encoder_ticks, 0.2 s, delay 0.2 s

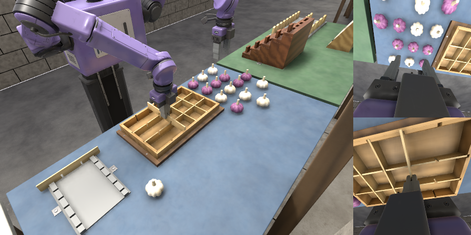R joints 123 9 44 100 -35 -62 78, 450 -38 60, -6 0 -100, 1 -100 0, 3. L joints 165 24 -2 116 -14 -59 28, 441 328 173, 0 0 -100, 2 -100 0, 60. Torso joints 710. Base. Camera 933 -426 582, -55 51 -66, 71 70 -5
3445,2152,2549,3180,1649,1343,2932,3,3924,2325,2024,3365,1888,1372,2365,60,710,0,0,2048

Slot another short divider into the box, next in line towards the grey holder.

3452,2136,2530,3201,1592,1404,2951,0,3920,2325,2025,3361,1889,1371,2365,60,710,0,0,2048
